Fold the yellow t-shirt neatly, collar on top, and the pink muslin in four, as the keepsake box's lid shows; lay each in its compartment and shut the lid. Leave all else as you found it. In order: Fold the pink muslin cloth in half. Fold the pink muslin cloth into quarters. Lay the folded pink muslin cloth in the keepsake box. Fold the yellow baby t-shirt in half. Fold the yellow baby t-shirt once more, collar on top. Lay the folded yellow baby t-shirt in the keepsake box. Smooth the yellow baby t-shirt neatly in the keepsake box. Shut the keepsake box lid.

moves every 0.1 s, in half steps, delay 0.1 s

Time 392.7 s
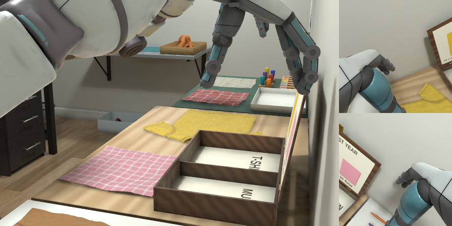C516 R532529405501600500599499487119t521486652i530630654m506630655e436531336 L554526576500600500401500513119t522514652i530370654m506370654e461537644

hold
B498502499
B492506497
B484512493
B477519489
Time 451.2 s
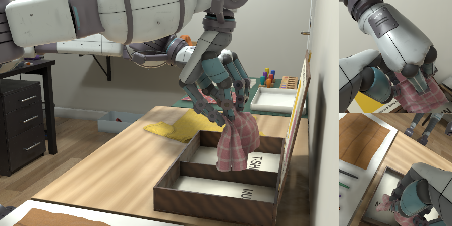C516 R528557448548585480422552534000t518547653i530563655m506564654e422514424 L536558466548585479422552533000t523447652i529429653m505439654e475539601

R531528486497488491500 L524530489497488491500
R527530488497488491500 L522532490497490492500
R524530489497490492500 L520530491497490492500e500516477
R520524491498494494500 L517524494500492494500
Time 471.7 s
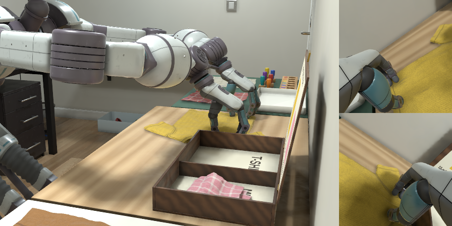C516 R545602556500600500594500467035t521530653i530585655m506586654e451531473 L565604618500600500406500533035t521470653i530415655m506415654e482548727

Rt500505500i500494500m500496501 Lt501495500i500505500m500505500
Rt500505500i500494500m500495500 Lt501494500i500506500m500505500
Rt500505500i500494500m500494500 Lt500494500i500506500m500505500
Rt500505500i500494500m500495500 Lt500494500i500506500m500505500
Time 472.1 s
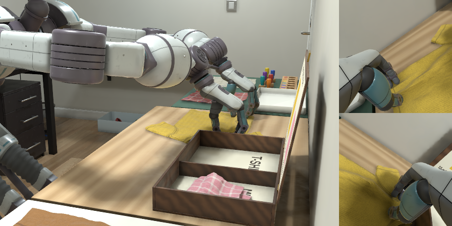C516 R545602556500600500594500467023t521536654i530579655m506580655e451531473 L565604618500600500406500533023t521465654i530422655m506422654e482548727

Rt500506500i500494500m500495500 Lt500494500i500506500m500505500
Rt500506500i500493500m500495500 Lt500493500i500506500m500505500
Rt500506500i500493500m500495500 Lt500493499i500506499m500505500
Rt500506500i500493500m500495500 Lt500493499i500507499m500505500
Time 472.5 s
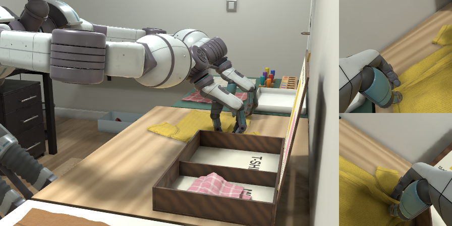C516 R545602556500600500594500467011t521541654i530572655m506573655e451531473 L565604618500600500406500533011t521460654i530429655m506428654e482548727

Rt500506499i500493499m500495500 Lt501493499i500506500m500505500
Rt500507499i500492499m500495500 Li500505500m500505500
Rt500507499m500495500 Lt500495500i500506500m500505500
R499508498498500501500t500502499i500498499m500494500 Lt500494500i500506499m500505500
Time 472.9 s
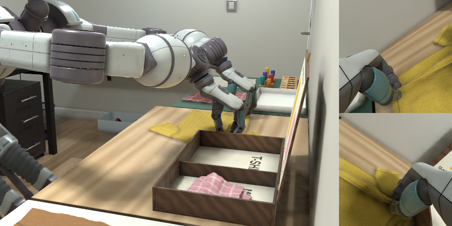C516 R545602556500600500594500467002t521545654i530566656m506568655e451531473 L565604618500600500406500533001t521455654i530434655m506433655e482548727

Rm500494500 Lt500498499i500504499m500501499
Rt500505499i500496499m500499499 Lt502483494i499512495m501506497
Rt502520494i499487495m500496497 Lt504468487i498522491m501511495
R500510500t504534488i499479491m501492495 Lt506457481i498527487m501514494
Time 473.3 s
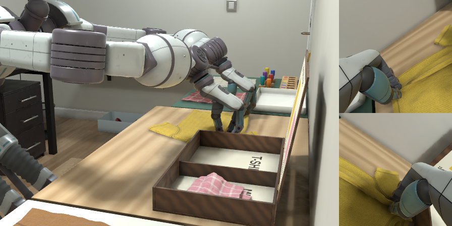C516 R545602556500600500594500467001t521542654i530563655m506564655e451531473 L565604618500600500406500533000t521455654i530438655m506436654e482548727

Rt505543480i498471486m501488493 Lm501512494
R502508499 Li497522489
hold
L503510501
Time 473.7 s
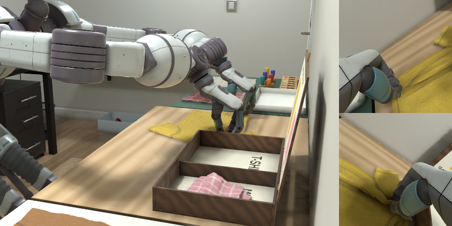C516 R545602556500600500594500467000t521545654i530564655m506565654e451531473 L565604618500600500406500533000t520452654i530442653m506438654e482549727

hold
hold
R502510499 L503508501
hold
hold
R502508499 L503510501
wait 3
R502510499 L503508501
hold
hold
R502508499
hold
hold
R500502500501500502500 L501504502501500502500
R500496500501500504500 L499496503501500504500
R501488502502500506500 L500488504502500506500
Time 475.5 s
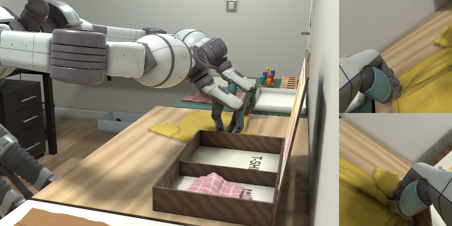C516 R545602556499600500594501467000t521546654i530564655m506565654e451531473 L565604618499600500406499533000t520452654i530442653m506438654e482548727

R497478503502500506500 L498478505502500506500
R495470504503500508500 L494472507503500508500
R493468505503500508500 L493468505503500508500
R495470504503500509500e501480502 L493468505503500509500
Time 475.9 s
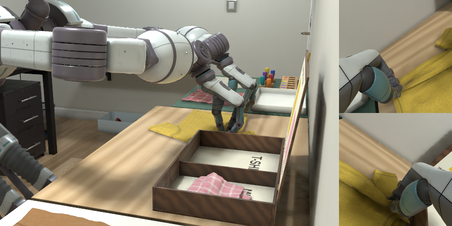C516 R544597557495600502594506467000t521546654i530564655m506565654e451528474 L564599619494600502406494533000t520452654i530442653m506438654e483546727

R493472505503500509500e501478504 L494470507503500509500
R494470507503500509500 L492470507503500509500
R492470507503500509500 L491470505503500509500
R493472505503500509500 L489472506503500509500
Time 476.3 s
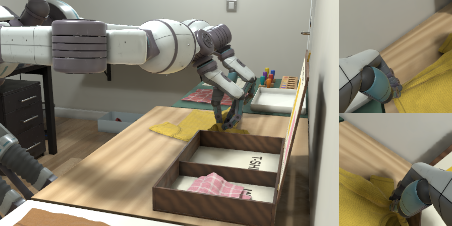C516 R543591558488599504594513467000t521546654i530564655m506565654e451524474 L562592621488599504406488533000t520452654i530442653m506438654e484543726

R492472503503500509500 L491472505503500509500
R491472505503500509500 L491472505503500509500
R491472505502498512500 L489474506504500511500
R489474506502498512500 L488474507505500513500
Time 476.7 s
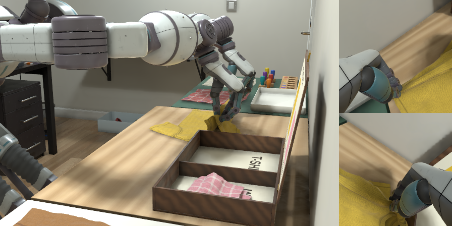C516 R540585559481598507593520468000t521546654i530564655m506565654e452522475 L560587622482598506407481532000t520452654i530442653m506438654e485541725

R489474506505498513500e502482506 L488474507505498513500e508480493
R489474504505500513500 L488474507505498513500
R489474504505500513500 L488474507505500513500
R488474507505498513500 L486474507505500513500
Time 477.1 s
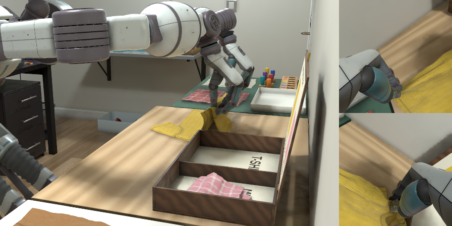C516 R538580561473596509591529469000t521546654i530564655m506565654e452519476 L557581623472596509409471531000t520452654i530442653m506438654e487537723

R486476507503498514500 L486476507505498513500
R486474507502498512500 L486476507504498511500
R486474507504500511500 L483476506504500511500
R484476508505500513500 L482476509505500513500
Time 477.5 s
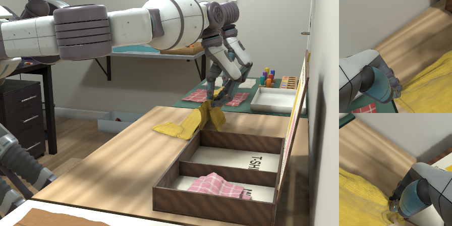C516 R535574562464593511588537471000t521546654i530564655m506564654e453518477 L553576625464593512412463529000t520452654i530442653m506438654e488535722

R483478506503498514500 L481476507505500513500
R483478506505498513500 L484478508505498513500
R481476507505500513500 L482478509505498513500
R481478507505500513500 L480478509505500513500
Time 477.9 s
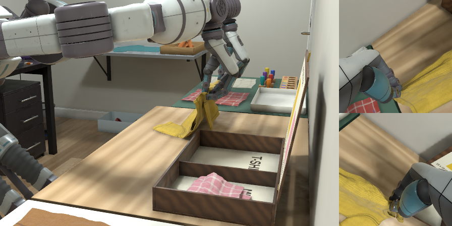C516 R531570564457589514585545473000t521546654i530564655m506564654e454517478 L550571627457589514415455527000t520452654i530442653m506438654e488534721

R482478509503498514500e503486508 L480478509505500513500
R482480509502498512500 L482480509504498511500
R484480508503498509500 L483482506503498509500
R487486505503500509500 L485486506502500510500
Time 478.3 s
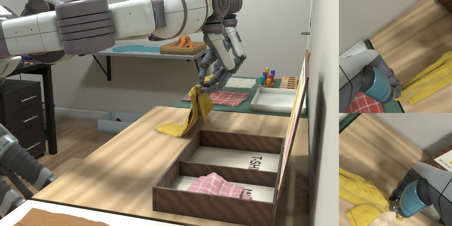C516 R526564566448584516580554475000t521546654i530564655m506564654e454514479 L545566629449584516419446525000t520452654i530442653m506438654e489532720

R491490503503500508500 L489490504503500508500
R494496502 L494496502501500504500
hold
hold
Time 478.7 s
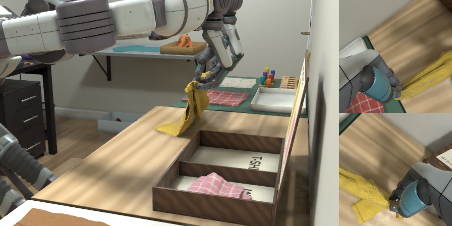C516 R524563566445582517578558476000t521546654i530564655m506564654e454514480 L543564630445582517422443524000t520452654i530442653m506438654e489531719

hold
hold
hold
hold
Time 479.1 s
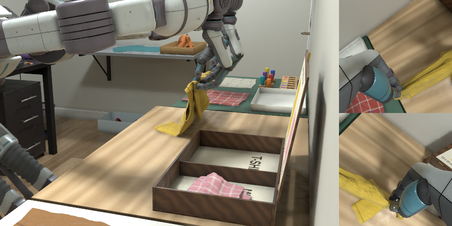C516 R524563566445582517578558476000t521546654i530564655m506564654e454514480 L543564630445582517422443524000t520452654i530442653m506438654e489531719

hold
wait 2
R502504499 L502504499501500502500
R504510499501500502500 L504510499
R506516498501500504500 L506516498501500504500
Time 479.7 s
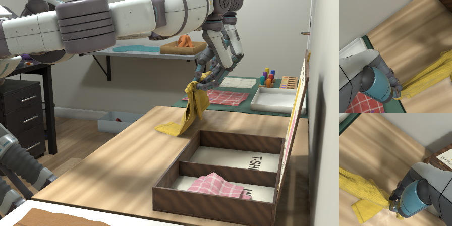C516 R525563566445581517578558476000t521546654i530564655m506564654e454515480 L543565630445581517422442524000t520452654i530442653m506438654e490532719

R506520498501500504500 L508520497501500504500
R508522497501500504500 L508522497501500504500e504500494
R509524497501500504500 L508524499501500504500
R511524496500500506500 L510524498502500506500
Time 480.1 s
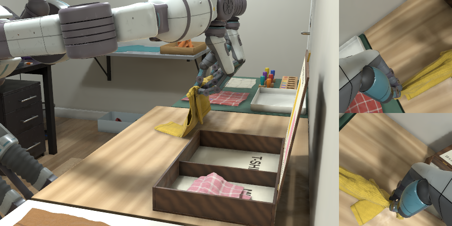C516 R526567566443580518576560476000t521546654i530564655m506564654e455517480 L544569629442580518424440523000t520452654i530442653m506438654e490532718

R511524496500500506500 L511524496502500506500
R512524498502500506500 L513524495502502506500
R512524498 L511524496501502504500
R511522496501500504500 L512522498501500504500
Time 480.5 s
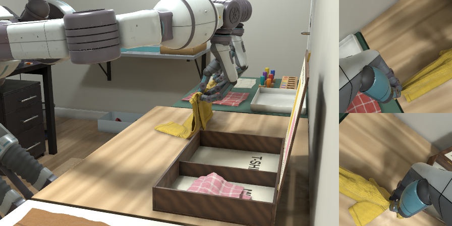C516 R528573565439577519574564477000t521546654i530564655m506564654e457522483 L547574628439577520427436523000t520452654i530442653m506438654e493534714

R513520495501500504500e508504510 L514522497501500504500
R514520497501500504500 L516520496501500504500
R515522494501500504500 L515522494501500504500
R515522494501500504500 L516520496501500504500
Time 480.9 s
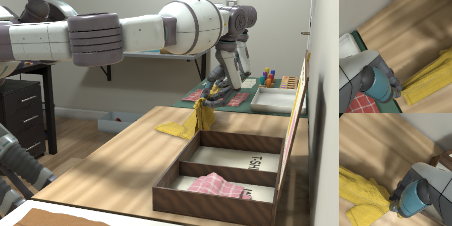C516 R531577565437575520572566478000t521546654i530564655m506564654e458523484 L549578628437575520428434522000t520452654i530442653m506438654e494536712

R517520494501500504500 L517520494501500504500
R518520496501500504500 L518520496
R519520493501500504500 L517520494501500504500
R519520493501500504500 L518520496501500504500
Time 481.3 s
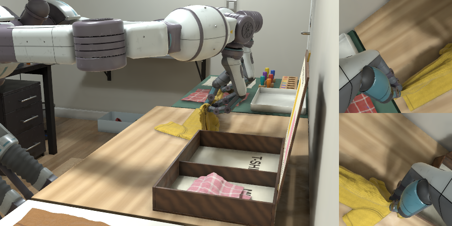C516 R535581563435573520570569479000t521546654i530564655m506564654e461526487 L553583626434573521431431522000t520452654i530442653m506438654e496538707

R519518493 L519520493501500504500
R519520495501500504500 L519520495501500504500
R519518495 L519518495
R519518495500500504500 L519518495501500502500e511500479
